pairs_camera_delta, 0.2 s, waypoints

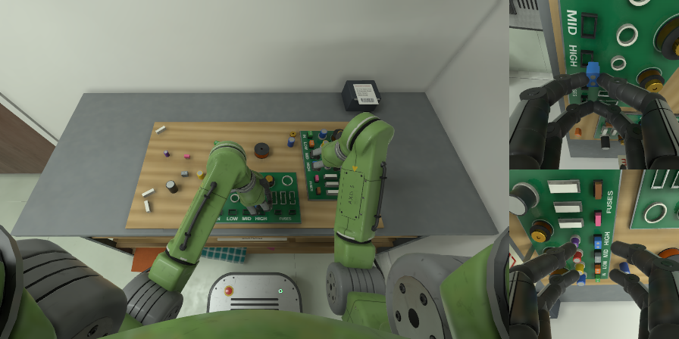R 221 -21 703, 0 17 98, -100 1 0, 37, tips 18 -27 147, 18 26 147, -18 26 147, -18 -26 147. L 27 96 692, 33 44 84, -8 -87 48, 7, tips 19 10 145, 18 -13 145, -18 -5 145, -18 4 145. Base. Head 0 60. Camera 734, 0 -50 -87

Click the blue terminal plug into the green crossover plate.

R: position x=+0 y=+0 z=+0 rotation rx=+0.1 ry=+0.0 rz=+0.1 thumb thumb_x=+0 thumb_y=-1 thumb_z=+0 index index_x=+0 index_y=+0 index_z=+0 middle middle_x=+0 middle_y=+0 middle_z=+0 ring ring_x=+0 ring_y=+1 ring_z=-1 | L: position x=+11 y=+19 z=+12 rotation rx=-0.6 ry=+2.7 rz=+3.7 grip=-7 thumb thumb_x=+0 thumb_y=-29 thumb_z=-19 index index_x=+0 index_y=+42 index_z=-29 middle middle_x=+0 middle_y=+39 middle_z=-31 ring ring_x=+0 ring_y=-39 ring_z=-32 | base forward=+0 left=+0 turn_left=+0.0
